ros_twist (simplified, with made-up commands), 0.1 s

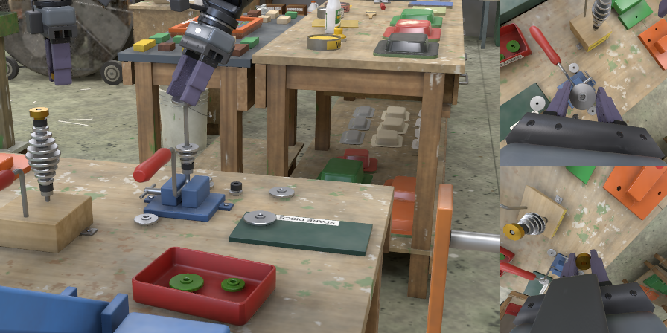R 345 -303 232, 0 0 -100, -73 -68 0, 27. L 319 -86 208, 35 -35 -87, -71 -70 0, 48. Base. Camera 1508 345 513, -91 -24 -33, -25 97 0

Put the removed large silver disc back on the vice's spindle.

right_twist: {linear: {x: 0.000, y: 0.000, z: 0.000}, angular: {x: 0.00, y: 0.00, z: 0.00}}
right_gripper: {position: 0.000}
left_twist: {linear: {x: 0.006, y: 0.001, z: -0.017}, angular: {x: 0.00, y: 0.00, z: 0.00}}
left_gripper: {position: 0.038}
cmd_vel: {linear: {x: 0.000, y: 0.000}, angular: {z: 0.00}}
